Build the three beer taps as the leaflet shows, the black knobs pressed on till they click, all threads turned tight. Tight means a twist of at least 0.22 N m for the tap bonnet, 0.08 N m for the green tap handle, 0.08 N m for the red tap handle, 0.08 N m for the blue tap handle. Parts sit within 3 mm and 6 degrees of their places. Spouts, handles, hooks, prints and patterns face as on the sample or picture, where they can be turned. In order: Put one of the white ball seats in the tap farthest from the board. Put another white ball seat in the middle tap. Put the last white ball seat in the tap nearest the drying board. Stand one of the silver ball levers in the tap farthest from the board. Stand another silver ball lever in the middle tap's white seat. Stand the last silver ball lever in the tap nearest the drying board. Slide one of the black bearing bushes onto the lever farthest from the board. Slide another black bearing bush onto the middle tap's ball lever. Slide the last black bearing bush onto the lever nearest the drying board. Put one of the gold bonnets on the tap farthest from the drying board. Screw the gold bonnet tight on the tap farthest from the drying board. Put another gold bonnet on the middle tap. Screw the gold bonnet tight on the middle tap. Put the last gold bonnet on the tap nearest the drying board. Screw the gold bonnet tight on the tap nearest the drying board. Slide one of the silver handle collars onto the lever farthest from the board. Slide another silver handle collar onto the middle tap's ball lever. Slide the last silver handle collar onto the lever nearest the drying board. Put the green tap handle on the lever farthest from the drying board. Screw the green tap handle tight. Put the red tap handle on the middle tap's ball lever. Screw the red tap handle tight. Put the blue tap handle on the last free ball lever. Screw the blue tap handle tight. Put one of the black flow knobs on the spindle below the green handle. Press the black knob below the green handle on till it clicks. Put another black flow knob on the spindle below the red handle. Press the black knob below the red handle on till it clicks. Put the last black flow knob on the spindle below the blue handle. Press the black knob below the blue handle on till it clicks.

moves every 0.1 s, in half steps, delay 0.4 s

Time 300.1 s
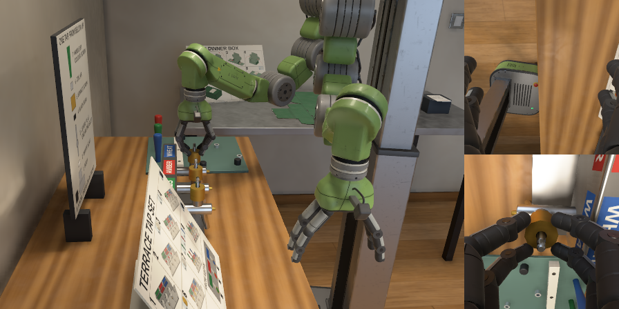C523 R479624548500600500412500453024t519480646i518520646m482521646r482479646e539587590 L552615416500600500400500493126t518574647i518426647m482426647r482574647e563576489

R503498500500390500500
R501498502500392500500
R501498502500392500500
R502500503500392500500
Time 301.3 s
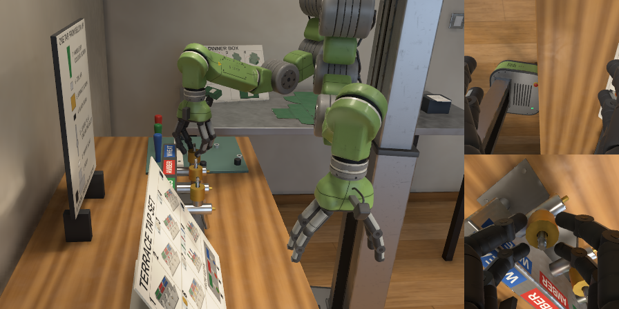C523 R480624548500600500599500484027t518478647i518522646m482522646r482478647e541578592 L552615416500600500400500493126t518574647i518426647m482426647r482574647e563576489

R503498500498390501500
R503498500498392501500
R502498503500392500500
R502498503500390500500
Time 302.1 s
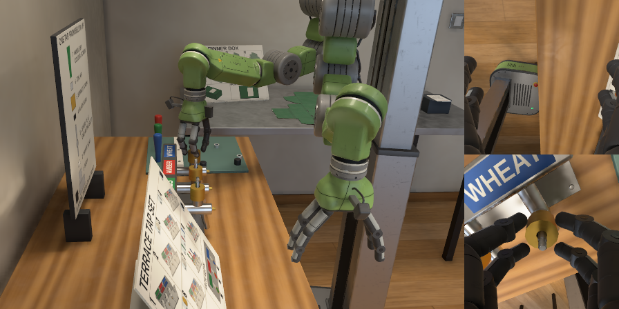C523 R480624548500600500517500599027t518478647i518522646m482522646r482478647e543571592 L552615416500600500400500493126t518574647i518426647m482426647r482574647e563576489

R504500502500436500500
hold
R501498502
hold
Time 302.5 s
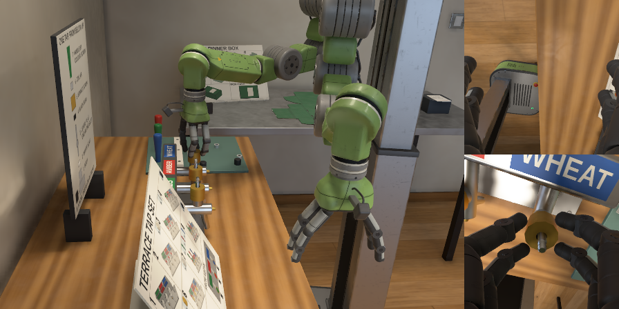C523 R480625548500600501441499581027t518478647i518522646m482522646r482478647e543567593 L552615416500600500400500493126t518574647i518426647m482426647r482574647e563576489

hold
hold
R502500503
R502502503
hold
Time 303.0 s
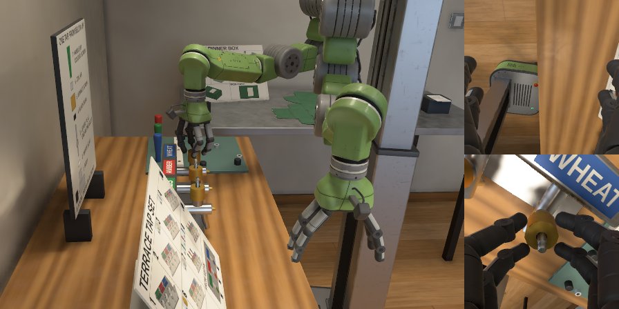C523 R480625548500600501433499575027t518478647i518522646m482522646r482478647e543567593 L552615416500600500400500493126t518574647i518426647m482426647r482574647e563576489

hold
hold
Rt500505500i500496500m500496500r500505500
hold
Rt500505500i500496500m500496500r500505500
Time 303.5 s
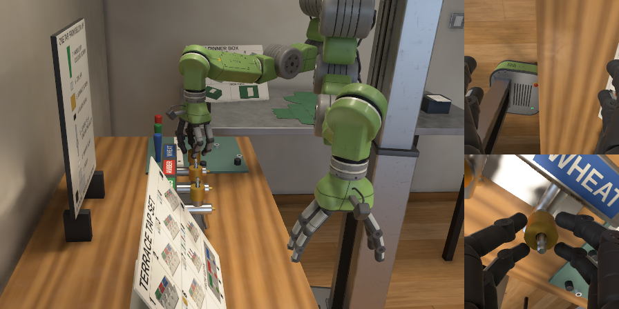C523 R480625549500600501434499575027t518479647i518522646m482522646r482478647e543567593 L552615416500600500400500493126t518574647i518426647m482426647r482574647e563576489

R504498502497508500500t500505500i500496500m500496500r500505500
R504498502498548501500t500499500i500496500m500496500r500501500
R501500502500588500500t500499500i500499500m500496500
R501500502500606500500t500505498i500496498m500496498r500505498
R501500502500608500500t500512496i500487495m500487495r500515494
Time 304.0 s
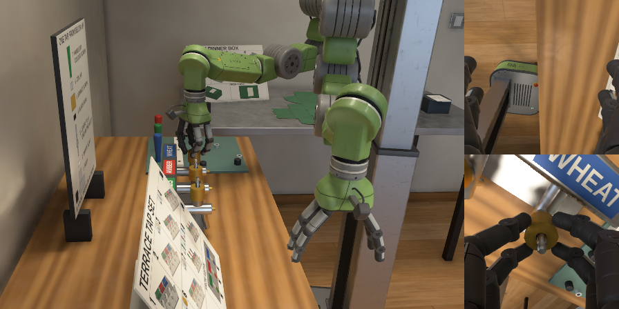C523 R480625548500600500439500579017t518484647i518517646m482517646r482484647e543567593 L552615416500600500400500493126t518574647i518426647m482426647r482574647e563576489

R501500502500610500500t500517493i500480491m500479490r500523490
R501498502500610500500t500517493i500479491m500478490r500523490
R502498503500610500500
R502498503500610500500r500521490
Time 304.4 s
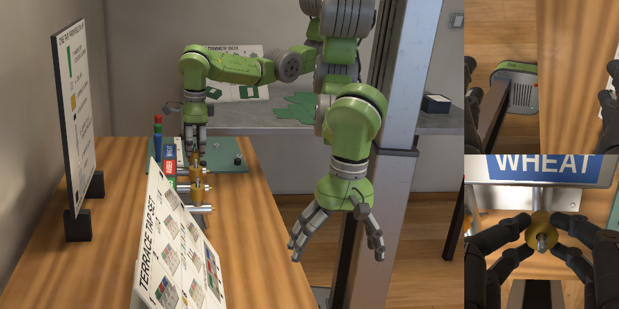C523 R480625548500600500503500600014t519484646i518515646m482516646r482485646e543571593 L552615416500600500400500493126t518574647i518426647m482426647r482574647e563576489

R501498502500610500500
R501498502500608500500
R501498502500608500500
R501498502500610500500
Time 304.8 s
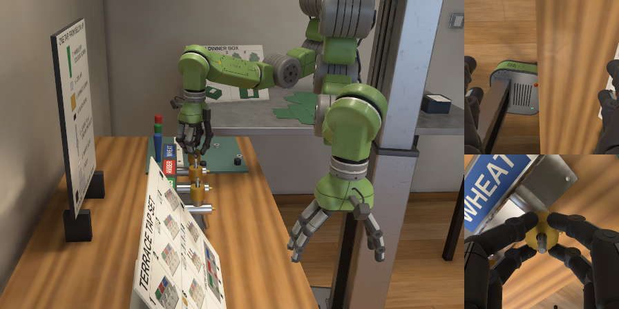C523 R480625549500600500577500564007t520490645i518513645m482514645r482487646e542575592 L552615416500600500400500493126t518574647i518426647m482426647r482574647e563576489

R501498502500610500500
R501498502500608500500
R501498502500608500500
R501498502500610500500
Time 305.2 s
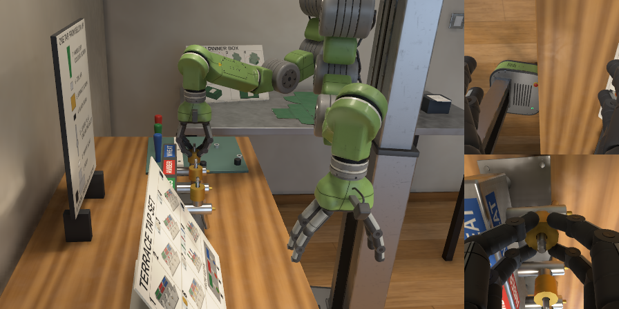C523 R480625548500600500597500476006t520491645i518513645m482514645r482487646e542579592 L552615416500600500400500493126t518574647i518426647m482426647r482574647e563576489

R501498502500610500500
R501498502500610500500
R501498502500610500500
R501498502500608500500
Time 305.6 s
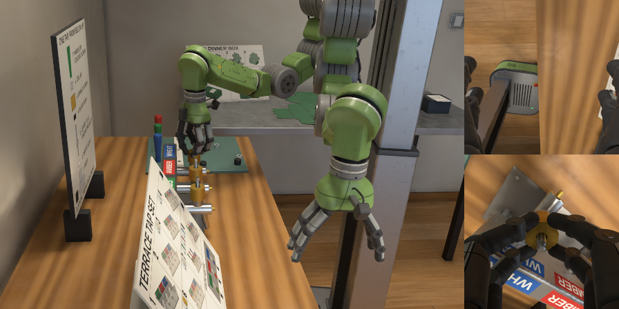C523 R480625548500600500548500412006t520491644i518513645m482514645r482487646e541583591 L552615416500600500400500493126t518574647i518426647m482426647r482574647e563576489

R501498502498608501500
R502498503498610501500
R501498502500610500500
R501498502500608500500
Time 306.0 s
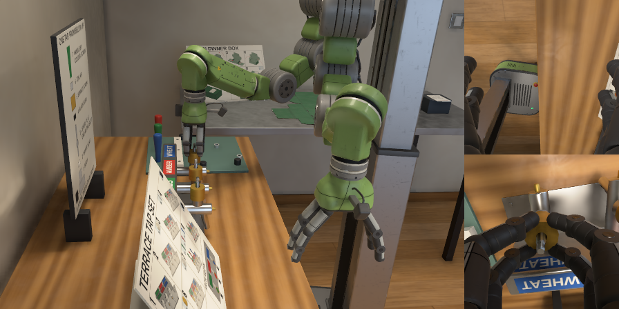C523 R480625548501600500478500403006t520491644i518513645m482514645r482487646e540586590 L552615416500600500400500493126t518574647i518426647m482426647r482574647e563576489

R502498503500608500500
R501498502500602500500
R501498502500564500500
hold
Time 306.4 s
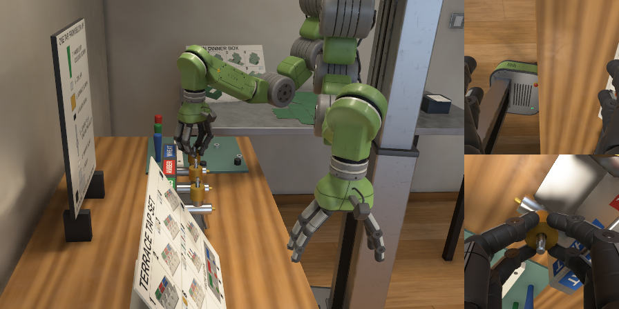C523 R480625548500600500408500460006t520491644i518513645m482514645r482487646e539589590 L552615416500600500400500493126t518574647i518426647m482426647r482574647e563576489

Rt498508496i500485493m500484493r500518492
Rt498505498i500488495m500487495r500515494
Rt499505498
Rt499501499i500493497m500492497r500509496
